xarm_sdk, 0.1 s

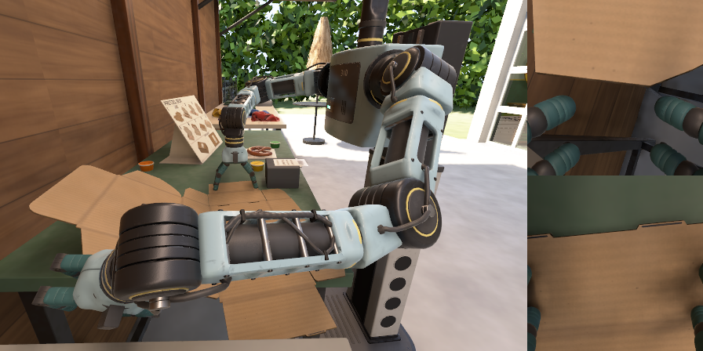R 409 -95 794, 0 0 -100, -100 -5 0, 112, tips 19 -67 131, 19 66 131, -19 67 131, -19 -66 131. L 599 404 838, 57 -49 -66, -82 -24 -53, 48, tips 19 32 116, 19 -32 116, -19 -32 116, -19 32 116. Base. Camera 408 702 1122, -11 -93 -35, -99 11 1
right.set_servo_cartesian([408.8, -95.0, 794.2, -179.9, 0.0, -87.3])
right.set_gripper_position(850)
right.move_thumb(18.7, -66.5, 131.1)
right.move_index(18.6, 66.5, 130.7)
right.move_middle(-18.6, 66.9, 130.8)
right.move_ring(-18.6, -66.4, 130.7)
left.set_servo_cartesian([599.1, 404.3, 838.4, -141.4, -32.7, -96.9])
left.set_gripper_position(364)
left.move_thumb(18.6, 31.9, 116.0)
left.move_index(18.6, -32.1, 115.6)
left.move_middle(-18.6, -32.1, 115.6)
left.move_ring(-18.6, 32.4, 116.0)
base.move(0.0, 0.0, 0.0)

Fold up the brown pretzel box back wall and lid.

right.set_servo_cartesian([408.4, -95.3, 787.2, -180.1, -0.1, -87.2])
right.move_thumb(18.6, -64.9, 131.8)
right.move_index(18.6, 65.8, 131.3)
right.move_middle(-18.6, 64.4, 131.7)
right.move_ring(-18.6, -65.1, 131.2)
left.set_servo_cartesian([609.5, 383.0, 823.5, -141.6, -32.9, -96.3])
left.set_gripper_position(359)
left.move_thumb(18.6, 31.8, 116.0)
left.move_index(18.6, -32.3, 115.2)
left.move_middle(-18.6, -32.3, 115.2)
left.move_ring(-18.6, 32.3, 115.2)
base.move(0.1, -0.1, 0.0)
